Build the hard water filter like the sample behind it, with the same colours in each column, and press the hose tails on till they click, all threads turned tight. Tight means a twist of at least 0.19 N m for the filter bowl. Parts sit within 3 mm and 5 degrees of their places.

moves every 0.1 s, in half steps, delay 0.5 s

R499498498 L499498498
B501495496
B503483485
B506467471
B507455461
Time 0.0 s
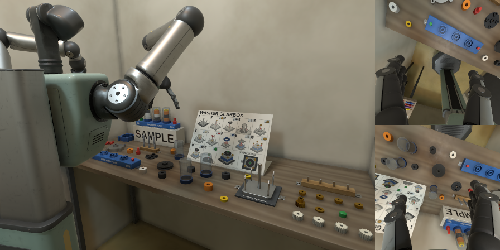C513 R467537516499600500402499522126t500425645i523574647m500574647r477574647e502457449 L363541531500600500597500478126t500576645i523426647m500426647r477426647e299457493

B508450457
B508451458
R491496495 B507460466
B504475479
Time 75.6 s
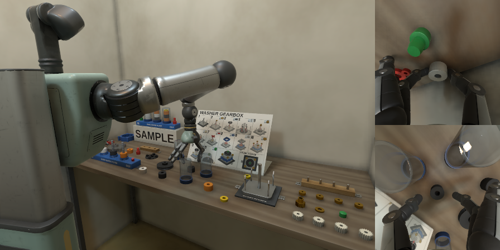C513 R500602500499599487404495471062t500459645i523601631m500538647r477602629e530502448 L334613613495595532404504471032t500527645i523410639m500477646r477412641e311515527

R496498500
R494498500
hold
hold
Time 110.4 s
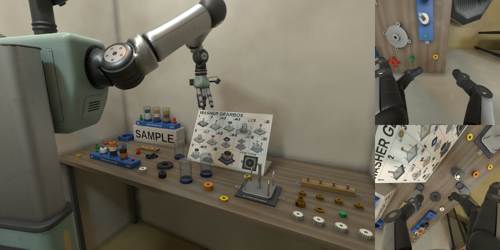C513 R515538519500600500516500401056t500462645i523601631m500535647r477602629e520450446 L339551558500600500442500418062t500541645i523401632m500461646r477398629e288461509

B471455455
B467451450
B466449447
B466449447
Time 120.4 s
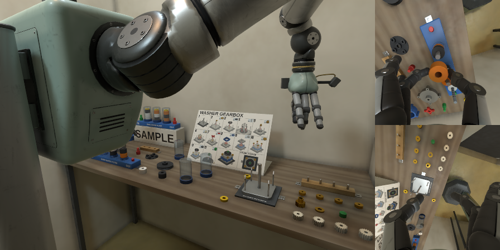C513 R582538411500600500478500402056t500462645i523601631m500535647r477602629e560450342 L406579535504600502416505447031t500527645i523421645m500478646r477423646e351481487

L502498499
L504498498
hold
hold
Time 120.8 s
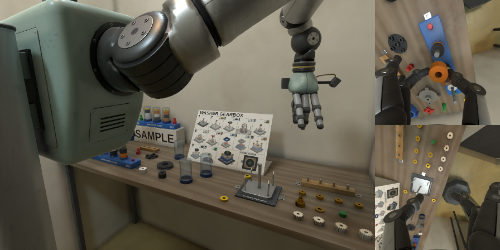C513 R582538411500600500478500402056t500462645i523601631m500535647r477602629e560450342 L405579535504600503416505447031t500527645i523421645m500478646r477423646e351481487

hold
hold
hold
hold
hold
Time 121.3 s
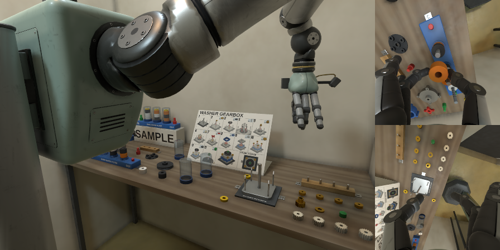C513 R582538411500600500478500402056t500462645i523601631m500535647r477602629e560450342 L406579535504600503416505447031t500527645i523421645m500478646r477423646e351481488

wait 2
L502498495
L505500491
L506500489
L507500491
L505500491
L505500491
L505500491
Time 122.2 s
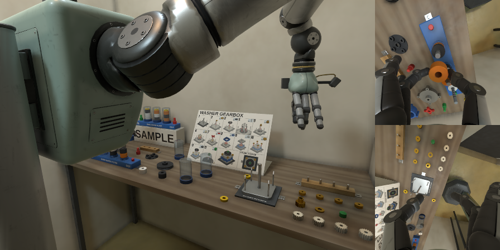C513 R582538411500600500478500402056t500462645i523601631m500535647r477602629e560450342 L406579535504600503416505447031t500527645i523421645m500478646r477423646e351481488

L507500491
L507498491
L505498491
L505500491
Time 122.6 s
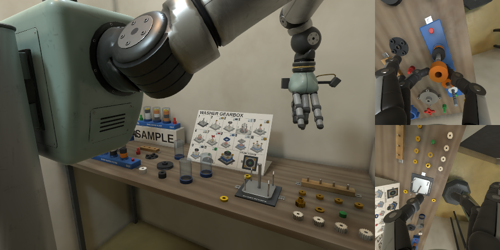C513 R582538411500600500478500402056t500462645i523601631m500535647r477602629e560450342 L407580533504600503416505447031t500527645i523421645m500478646r477423646e351481488

L505502491
L503502492
L502504495
L501506497
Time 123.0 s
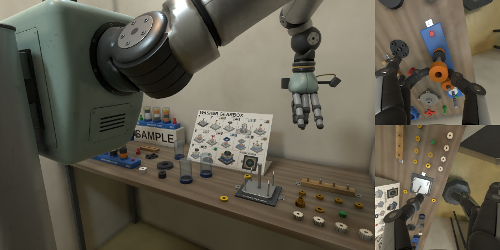C513 R582538411500600500478500402056t500462645i523601631m500535647r477602629e560450342 L409580532504600503416505447031t500527645i523421645m500478646r477423646e352481488

L499506498
L497506499
L497506499
L498506496e503512503
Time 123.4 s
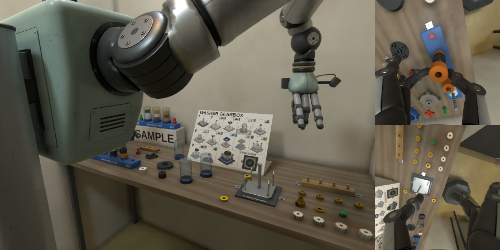C513 R582538411500600500478500402056t500462645i523601631m500535647r477602629e560450342 L410581530504600503416505447031t500527645i523421645m500478646r477423646e352482488

L498504496e503514503
L499502498i500501500m500518494e503510503
hold
hold
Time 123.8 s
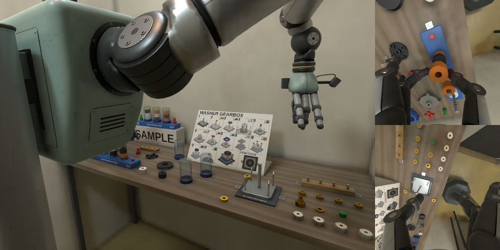C513 R582538411500600500478500402056t500462645i523601631m500535647r477602629e560450342 L410583531504600503416505447031t500527645i523421645m500478646r477423646e352482488

hold
L497512499
L497528499
L497532499
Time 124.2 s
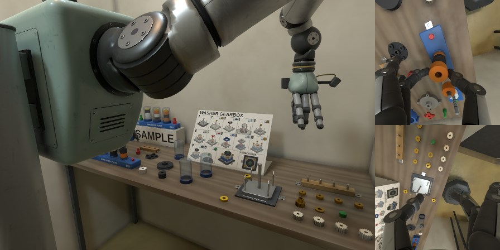C513 R582538411500600500478500402056t500462645i523601631m500535647r477602629e560450342 L410584531504600503416505447031t500527645i523422645m500478646r477423646e352484488

L496526500
L497516499
hold
hold
hold
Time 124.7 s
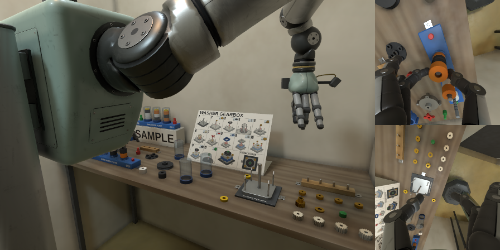C513 R582538411500600500478500402056t500462645i523601631m500535647r477602629e560450342 L410587531504600503416505447031t500527645i523423645m500478646r477423646e352486489

Lt500490497m500514496
L497500499500498500500t500497499m500505499
Lt500501500m500499500
hold
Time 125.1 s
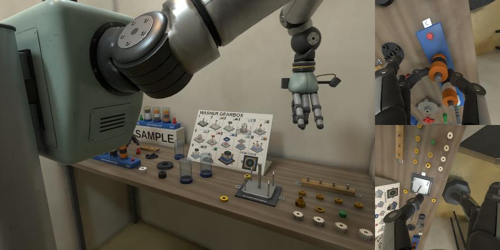C513 R582538411500600500478500402056t500462645i523601631m500535647r477602629e560450342 L410591531504600503416505447031t500527645i523423645m500478646r477423646e353487489

L498500496t500501500
Lt500501500m500499500
Lt500503500m500498500
Lt500508500i500492496m500491500r500492496
Lt500510500i500486492m500489500r500486492
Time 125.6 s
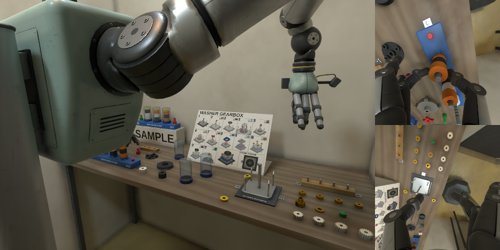C513 R582538411500600500478500402056t500462645i523601631m500535647r477602629e560450342 L410591531504600503416505446033t500528645i523423645m500477647r477423646e353487489

Lt500508500i500486492r500481488
Lt500504500i500487492r500485490
L499496498t500501500i500490493m500499500r500489492
L499478498t500503500i500491494m500496500r500493494
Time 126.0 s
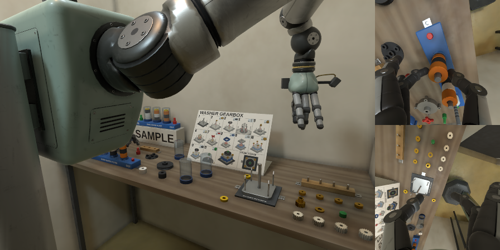C513 R582538411500600500478500402056t500462645i523601631m500535647r477602629e560450342 L410591531504600503416505446038t500530645i523422645m500474647r477422645e353488489

L501458497i500493495
L510458487500510500500r500497498
L519476479498524501500i500498498
L524490475499532503500
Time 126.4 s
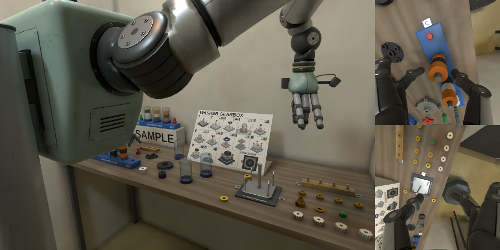C513 R582538411500600500478500402056t500462645i523601631m500535647r477602629e560450342 L410591531504600503416505446055t500538645i523406636m500465647r477404634e353488489

L524500475501534502500i500498498e523486508
L522506475500536500500i500497497e520488507
L522506475498536501500e518498507
L521508474498536501500e521502509
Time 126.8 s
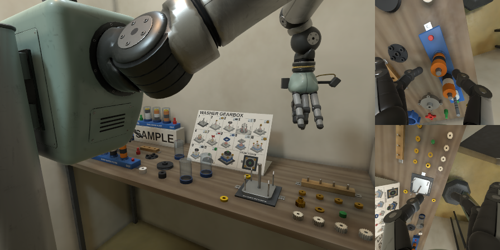C513 R582538411500600500478500402056t500462645i523601631m500535647r477602629e560450342 L411584529504600503413505451061t500540645i523398630m500462647r477398629e352485488

L522508475500536500500
L523508477500536500500
L522510475500536500500
L522510475500536500500
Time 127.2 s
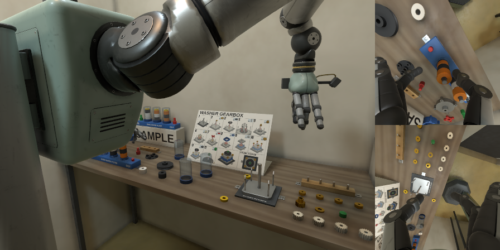C513 R582538411500600500478500402056t500462645i523601631m500535647r477602629e560450342 L416584524504600501403504475061t500540645i523400631m500461647r477398629e355483490

L520510476500536500500
L520510476500536500500
L520510476500536500500e518514507
L522512475500536500500
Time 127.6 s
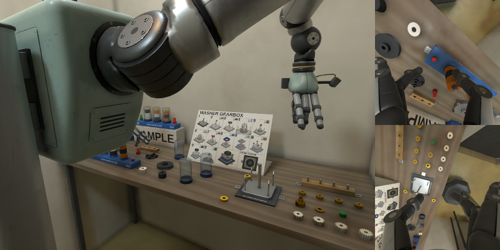C513 R582538411500600500478500402056t500462645i523601631m500535647r477602629e560450342 L421587519503600500400503503061t500540645i523400631m500461647r477398629e358483491

L520512476498534501500
L519512479498534501500
L521512478499536498500
L521512478499536498500
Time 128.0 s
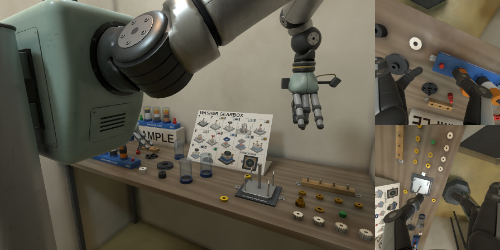C513 R582538411500600500478500402056t500462645i523601631m500535647r477602629e560450342 L426589514503600499405503531061t500540645i523400631m500461647r477398629e362484492

L520514476500536500500
L519516477500536500500
L519516479499536498500
L518518481499536498500e530502505
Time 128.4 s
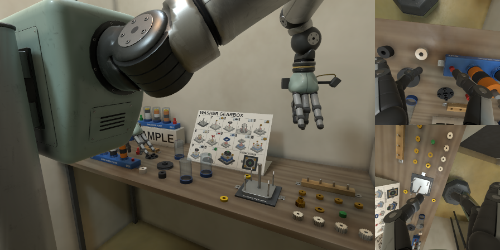C513 R582538411500600500478500402056t500462645i523601631m500535647r477602629e560450342 L431592510502600498417503555061t500540645i523400631m500461647r477398629e367486494

L515520483499536498500e532502504
L510518487499528498500
L503516492499520498500
L498508496500512500500
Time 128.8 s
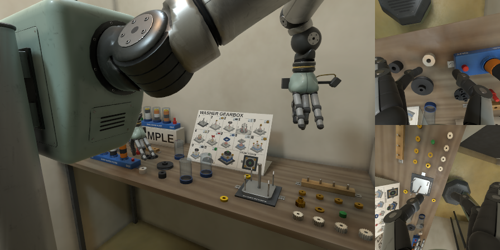C513 R582538411500600500478500402056t500462645i523601631m500535647r477602629e560450342 L436596505502600497435504576061t500540645i523400631m500461647r477398629e371487495

L497502499
hold
hold
L499498498
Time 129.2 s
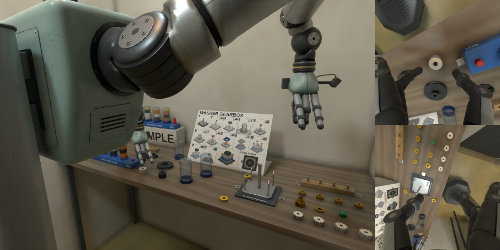C513 R582538411500600500478500402056t500462645i523601631m500535647r477602629e560450342 L439600502502600496455505589061t500540645i523400631m500461647r477398629e376487496

hold
L501504497t500497500i500498498m500503500
L506516493t500495500m500505500
L508530492
L506544493t500495500m500505500e512544504
L500546496t500495500m500505500
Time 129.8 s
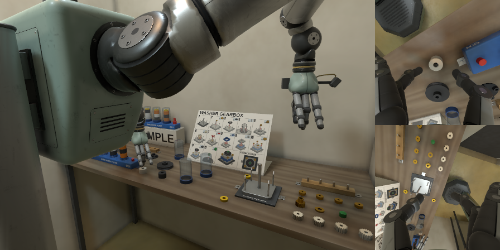C513 R582538411500600500478500402056t500462645i523601631m500535647r477602629e560450342 L439601502502600496458505591061t500540645i523400631m500461647r477398629e377488496

L497538499m500505500
L499522498t500496500m500505500
L497510497t500495500m500505500
Lm500505500
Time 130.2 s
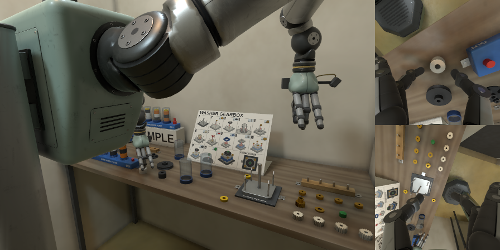C513 R582538411500600500478500402056t500462645i523601631m500535647r477602629e560450342 L441606501502600496458505591054t500536645i523400632m500465647r477398629e379490496

Lt500496500m500505500
Lt500496500m500505500
Lt500496500m500505500
Lt500496500m500505500
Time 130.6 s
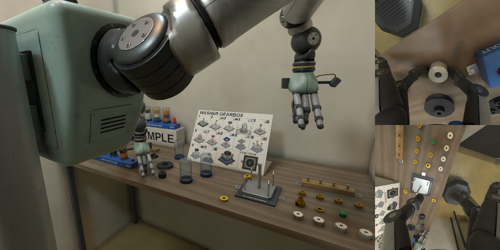C513 R582538411500600500478500402056t500462645i523601631m500535647r477602629e560451342 L441613501502600496458505591044t500532645i523400632m500471647r477398629e381497496

L499488498t500496499i500498498m500507498
L499462498t500491498i500501500m500513495r500503503
L498432501t500487496i500504503m500520492r500506505
L494406502500502500500i500506504m500518493r500506505
L485396511500506500500t500486496i500504503m500519494r500506505
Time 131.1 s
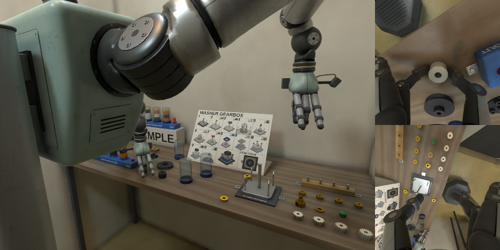C513 R582538411500600500478500402056t500462645i523601631m500535647r477602629e560451342 L441613501502600496458504591035t500529645i523400632m500476647r477398629e381497496

L470398526500510500500i500502502r500506505e461444490
L453414539498512501500r500506505
L436436553498512501500
L422460561500512500500i500501500m500519493r500504503
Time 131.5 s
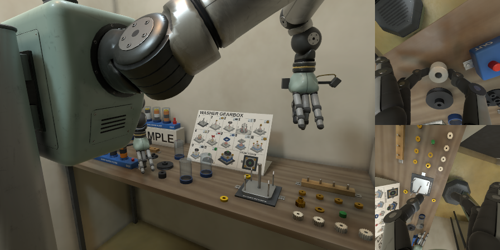C513 R582538411500600500478500402056t500462645i523601631m500535647r477602629e560451342 L441605501502600496458504591032t500528645i523404635m500479646r477400632e378493496

L417472565500514500500
L414478569500514500500i500503502
L416482568501512502500i500506503e473490487
L416480568501512502500
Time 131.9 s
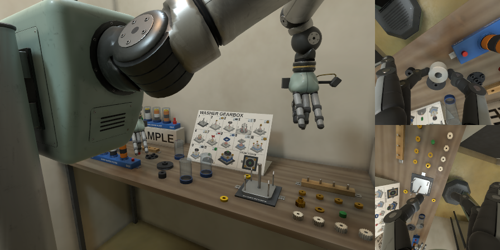C513 R582538411500600500478500402056t500462645i523601631m500535647r477602629e560450342 L435584506502600496465504593031t500527645i523410640m500478646r477407637e368482494

L416478568501514502500
L418482567501514502500i500504502
L416482568501512502500i500504502
L418486567502512499500
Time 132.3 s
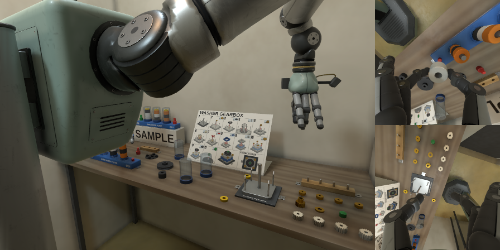C513 R582538411500600500478500402056t500462645i523601631m500535647r477602629e560450342 L417577521502600495474505597031t500527645i523412640m500478646r477411640e356480490

L417496565502514499500
L428512556501512502500e532504515
L453530537501510502500e533514517
L477532518503506501500e520520511
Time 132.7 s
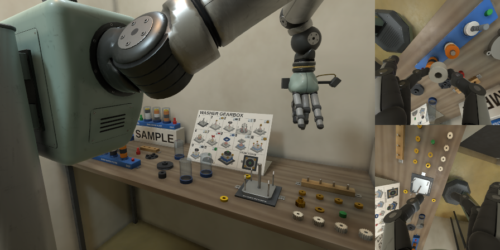C513 R582538411500600500478500402056t500462645i523601631m500535647r477602629e560450342 L399574536501600495484505599031t500527645i523418643m500478646r477411640e352479488

L493516503
hold
L500496496
hold
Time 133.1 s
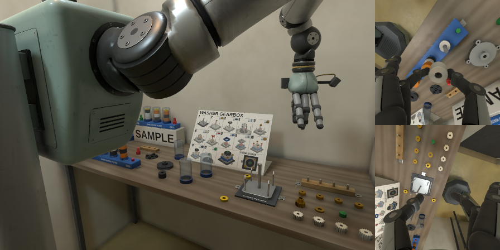C513 R582538411500600500478500402056t500462645i523601631m500535647r477602629e560450342 L381574551501600494493506600031t500527645i523421645m500478646r477411640e355480489

hold
hold
hold
hold
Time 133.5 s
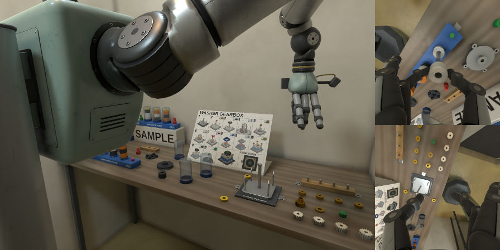C513 R582538411500600500478500402056t500462645i523601631m500535647r477602629e560450342 L378578553501600495496505600031t500527645i523421645m500478646r477411640e356482490

hold
L498498496
L495500498
L492502497
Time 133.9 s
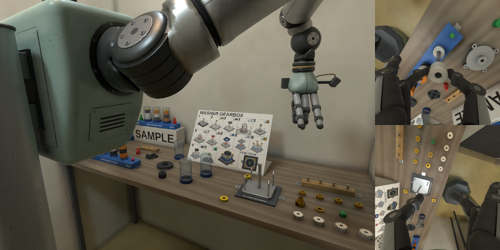C513 R582538411500600500478500402056t500462645i523601631m500535647r477602629e560450342 L378578553501600495496505600031t500527645i523421645m500478646r477411640e356482490

L491504495
L491504495
L491502495
L490502496
L490502496
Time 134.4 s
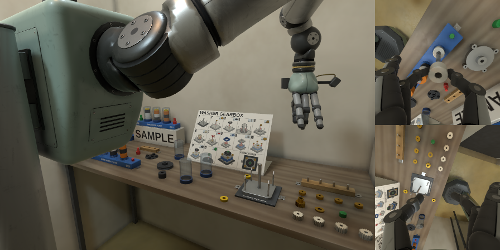C513 R582538411500600500478500402056t500462645i523601631m500535647r477602629e560450342 L378579553501600495496505600031t500527645i523421645m500478646r477411640e356482490

L491504495
L496506495e506514504
L498506496e509514505
L500506496e506510504
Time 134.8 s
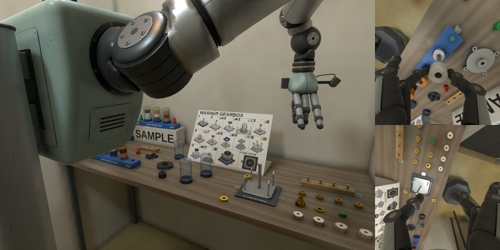C513 R582538411500600500478500402056t500462645i523601631m500535647r477602629e560450342 L376580553501600495496505600031t500527645i523421645m500478646r477411640e355483489

L503506497
L501506497
L501504497
L498504496
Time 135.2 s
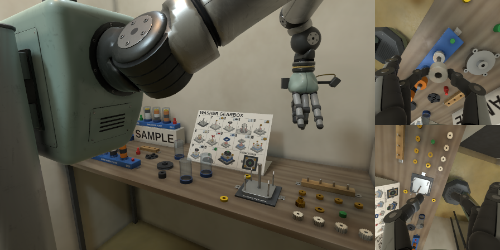C513 R582538411500600500478500402056t500462645i523601631m500535647r477602629e560450342 L375581553501600495496505600031t500527645i523421645m500478646r477411640e353484489

L498504496500502500500
hold
L501498497500500500500
hold
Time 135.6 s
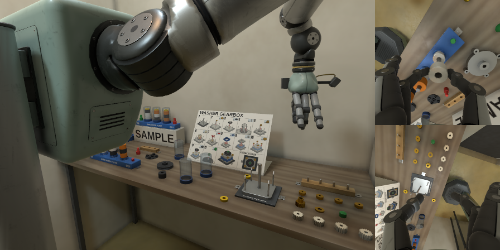C513 R582538411500600500478500402056t500462645i523601631m500535647r477602629e560450342 L375583553501600495496505600031t500527645i523421645m500478646r477411640e354486489

hold
L499512498
L499528498
L500542496
L500548496e511534506
